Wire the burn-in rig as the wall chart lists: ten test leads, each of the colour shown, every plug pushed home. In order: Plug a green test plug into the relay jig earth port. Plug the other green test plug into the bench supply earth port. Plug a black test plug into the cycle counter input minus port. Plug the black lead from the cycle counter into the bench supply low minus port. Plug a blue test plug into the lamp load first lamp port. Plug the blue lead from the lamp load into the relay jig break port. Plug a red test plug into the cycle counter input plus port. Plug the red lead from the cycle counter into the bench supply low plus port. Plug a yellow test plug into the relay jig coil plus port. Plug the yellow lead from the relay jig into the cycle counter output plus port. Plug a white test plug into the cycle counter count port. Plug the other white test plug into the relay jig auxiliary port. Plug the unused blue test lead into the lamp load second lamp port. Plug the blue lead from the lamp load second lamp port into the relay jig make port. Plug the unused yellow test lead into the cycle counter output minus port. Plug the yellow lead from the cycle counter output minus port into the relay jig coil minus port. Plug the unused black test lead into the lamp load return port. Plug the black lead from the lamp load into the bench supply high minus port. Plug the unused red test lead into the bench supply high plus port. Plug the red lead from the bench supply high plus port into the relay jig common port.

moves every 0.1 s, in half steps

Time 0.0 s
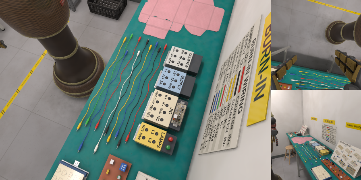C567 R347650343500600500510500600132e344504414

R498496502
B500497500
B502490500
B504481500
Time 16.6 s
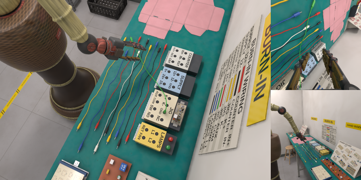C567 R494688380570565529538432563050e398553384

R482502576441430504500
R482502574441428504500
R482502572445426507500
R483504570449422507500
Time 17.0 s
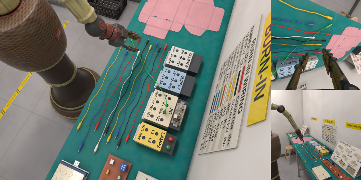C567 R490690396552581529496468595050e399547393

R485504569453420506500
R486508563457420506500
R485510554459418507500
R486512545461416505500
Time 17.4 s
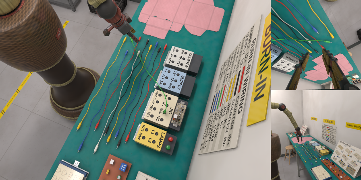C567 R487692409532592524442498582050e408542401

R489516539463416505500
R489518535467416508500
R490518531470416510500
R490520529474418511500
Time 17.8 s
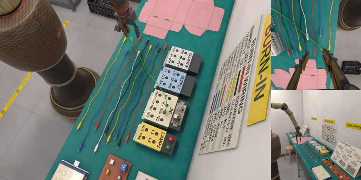C567 R485696417514598514405509531050e420540408

R490520529478420511500
R491518525484432512500
R492518517489448511500
R495514509493468507500
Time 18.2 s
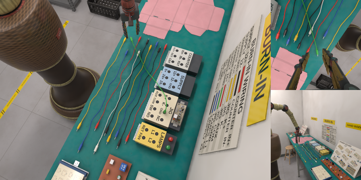C567 R484701423501600505402502480050e426545415

R496510503497482504500
hold
R496498499
hold
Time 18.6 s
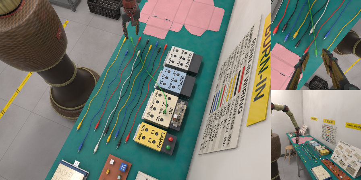C567 R484703423499600503404500472050e427547416

hold
hold
hold
R499498496
hold
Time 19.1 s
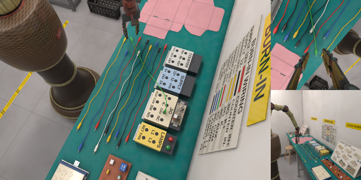C567 R484703423499600503404500472050e427547416

hold
R498496498
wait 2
R496500497500500500469
R496504497
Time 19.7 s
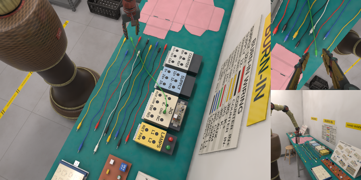C567 R484703423499600503404500472050e427547416

R496512499
R498518500
R496522499500500498500
R498522500
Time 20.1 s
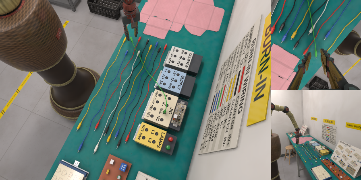C567 R484708423499600503404500472027e429551417

R496524499
R498526500
R496528499
R496528499
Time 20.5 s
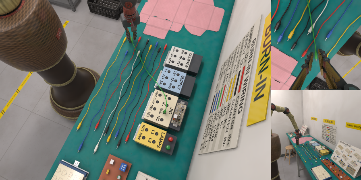C567 R483714424499600503404500472019e431555417

R498524498
R498518498
R498510498
R498504500
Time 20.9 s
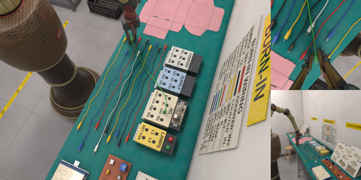C567 R484719424499600503404500472019e432559417

R498502500
hold
hold
R496502497500500500481
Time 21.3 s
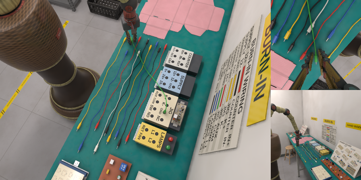C567 R484719424499600503404500472019e432559417

hold
hold
hold
hold
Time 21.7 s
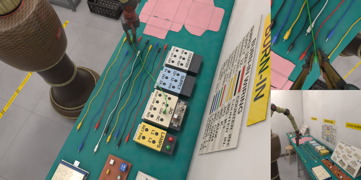C567 R483719423499600502404500472014e432559417

hold
R502500500
hold
hold
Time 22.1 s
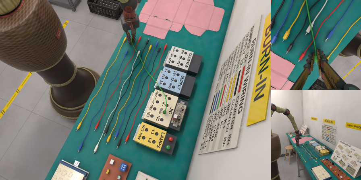C567 R483719423499600503404499472010e432559417

hold
R502486498
R503468496501498496500
R504440488499496494500
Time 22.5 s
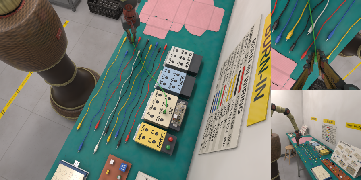C567 R484715423501600503404501471010e431557417

R505416478493494491500
R517396466488492486500
R524390455484490482500
R531386450481488479500
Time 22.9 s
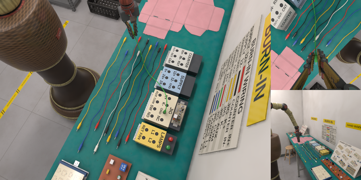C567 R488694415513599494407510465010e422540415

R533386448479486477500
R535384446479486477500
R533386446477486479500
R538386444475488479500
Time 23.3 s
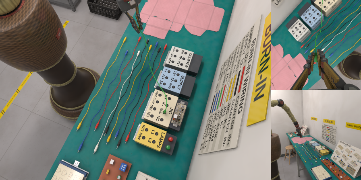C567 R495670404530594482414519453010e408527414

R542390443475488479500
R548394440475488479500
R553398434474490480500
R559402431474490482500
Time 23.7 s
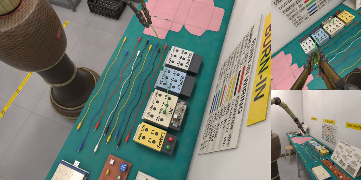C567 R506648392545584469421522442010e397521412

R564406430472490482500
R564406430472492482500
R561406431472492482500
R561404431472492482500
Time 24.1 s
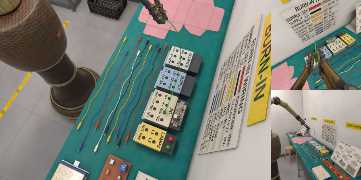C567 R520629377557570458428518433010e394521409

R562408429472492482500
R570418430474492480500
R580432432474490480500
R591454435479488479500
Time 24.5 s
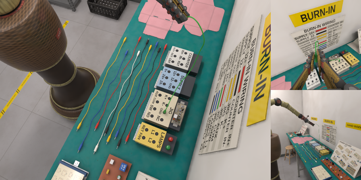C567 R536614363568554450435514426010e396525406

R599472438481486477500
R605486439481484477500
R607494441481484475500
R598506446483486476500
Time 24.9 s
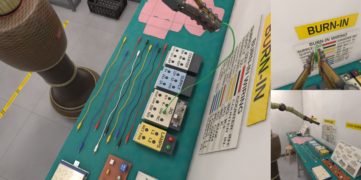C567 R559612351580537452445513418010e407542400

R581524452483488478500
R555554463482490482500
R532582472482492484500e541620479
R515604482484496484500e551592482
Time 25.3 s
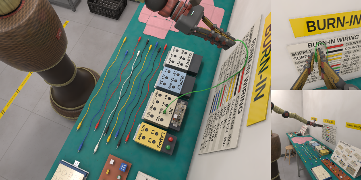C567 R571625343586522453451508413010e415567396

R508614489484498486500e559580483
R501626490485498488500e565582482
R500624488485498488500e563584480
R490620487487498490500
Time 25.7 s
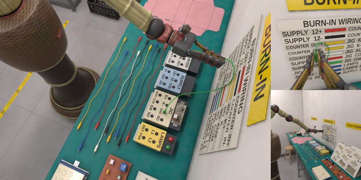C567 R572651340587509452452503412010e426582392

R474612486489498492500
R449590487491498493500e510570485
R425576490495500495500
R404552497
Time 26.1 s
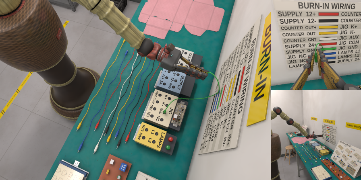C567 R561671338588504453453500412010e427594389

R388538507
R387520517e430510513
R394520524
R412534525
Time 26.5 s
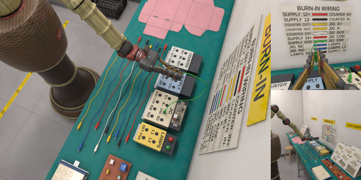C567 R537677342588504453453500412010e414593391

R441550518
R473572509
R496576499
R511562495
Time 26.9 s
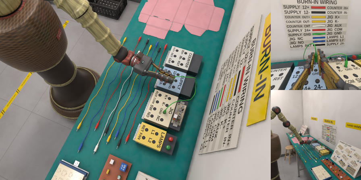C567 R533692343588503452452500412010e414602391

R515540494
R513518494
R509504495
R504498499
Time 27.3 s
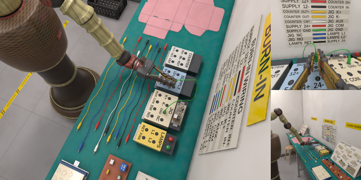C567 R536697341588503452452500412010e417609390

hold
hold
hold
R498506502496502497500
R497514504494502497500
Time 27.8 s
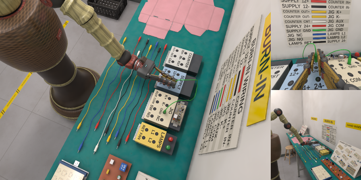C567 R537697342588502452452499412010e417610391

R497516504
R500506502
R496504499
R494506501
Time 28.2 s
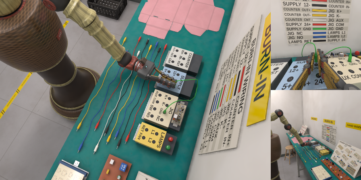C567 R536701342587501451452498413010e418614391

R496510501
R496514501502500502500
R496516501
R494518501501498504500
